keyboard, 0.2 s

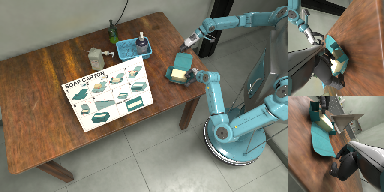R 255 1048 989, -29 95 14, -82 -17 -55, 6, tips 18 32 106, 18 63 107, 6 44 74. L 235 1035 735, -63 77 4, -16 -8 -98, 36, tips 16 -12 113, 15 -82 113, 6 -44 74. Base. Camera 1083, -1 86 52, 100 1 0

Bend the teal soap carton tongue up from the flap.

R> a1 r2 s2 L> z4
